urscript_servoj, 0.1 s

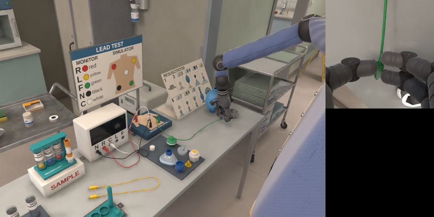R joints 91 58 -120 92 -71 -7 149, 688 -586 53, -9 -19 -98, 90 -43 0, 4, tips 0 -14 158, 15 11 160, -15 13 161. Torso joints 810. Base. Camera 31 584 862, 61 -61 -50, -69 -72 2
servoj([1.5809, 1.0124, -2.0973, 1.5981, -1.2396, -0.1248, 2.6084])
rq_move(249)
set_thumb([0.000, -0.014, 0.158])
set_index([0.015, 0.011, 0.160])
set_middle([-0.015, 0.013, 0.161])
set_torso([0.810])
set_base([0.000, 0.000, 0.0000])

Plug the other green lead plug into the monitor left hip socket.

servoj([1.6383, 1.0199, -2.0610, 1.6420, -1.2681, -0.1396, 2.5364])
rq_move(255)
set_thumb([0.000, -0.011, 0.156])
set_index([0.015, 0.008, 0.158])
set_middle([-0.015, 0.008, 0.158])
set_base([0.000, 0.000, -0.0001])
